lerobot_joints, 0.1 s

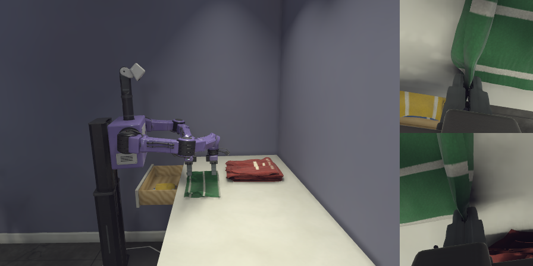R joints 84 15 85 77 -64 -100 -79, 539 -15 867, 1 0 -100, 15 99 0, 5. L joints 83 24 84 111 -67 -101 110, 389 8 867, 0 0 -100, -14 -99 0, 9. Torso joints 735. Base. Camera 283 -1547 1456, 11 97 -21, 99 -12 -3
{"right_j1.pos": 84.4, "right_j2.pos": 15.1, "right_j3.pos": 85.3, "right_j4.pos": 76.5, "right_j5.pos": -63.6, "right_j6.pos": -99.7, "right_j7.pos": -79.0, "right_grip.pos": 5, "left_j1.pos": 83.2, "left_j2.pos": 24.2, "left_j3.pos": 84.2, "left_j4.pos": 110.5, "left_j5.pos": -67.2, "left_j6.pos": -101.4, "left_j7.pos": 110.2, "left_grip.pos": 10, "t1.pos": 734.7, "forward.pos": 0.0, "left.pos": 0.0, "turn_left.pos": 0.0}

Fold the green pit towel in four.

{"right_j1.pos": 86.4, "right_j2.pos": 21.2, "right_j3.pos": 86.0, "right_j4.pos": 82.4, "right_j5.pos": -61.2, "right_j6.pos": -101.5, "right_j7.pos": -78.9, "right_grip.pos": 2, "left_j1.pos": 85.3, "left_j2.pos": 18.7, "left_j3.pos": 85.3, "left_j4.pos": 107.7, "left_j5.pos": -63.6, "left_j6.pos": -103.3, "left_j7.pos": 113.3, "left_grip.pos": 5, "t1.pos": 735.1, "forward.pos": 0.0, "left.pos": 0.0, "turn_left.pos": 0.0}
